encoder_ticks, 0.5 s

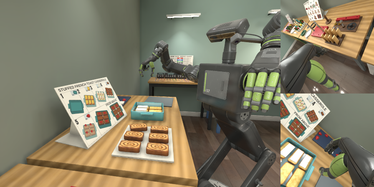R joints 138 83 -97 128 85 -105 64, 351 -370 1134, -1 0 -100, 91 -42 0, 49, tips 15 15 124, 24 79 126, 6 79 125, -10 40 66, -21 39 60. L joints 107 82 -62 128 83 -109 63, 351 370 1140, 1 0 -100, -91 -42 -1, 96, tips 15 12 123, 21 -106 124, 4 -106 125, -13 -107 122, -28 -104 102. Torso joints 387. Base. Camera 760 621 1247, -33 -92 -23, -94 34 0
3614,2990,949,3502,3013,855,2771,49,15,15,124,24,79,126,6,79,125,-10,40,66,-21,39,60,3262,2984,1337,3501,2993,809,2763,96,15,12,123,21,-106,124,4,-106,125,-13,-107,122,-28,-104,102,387,0,0,2048

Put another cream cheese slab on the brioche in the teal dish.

3590,3005,938,3475,2976,881,2738,50,15,15,124,24,79,126,6,79,125,-10,40,66,-21,39,59,3262,2983,1337,3501,2993,809,2764,96,15,12,123,21,-106,124,4,-106,125,-13,-107,122,-28,-104,102,387,0,0,2048
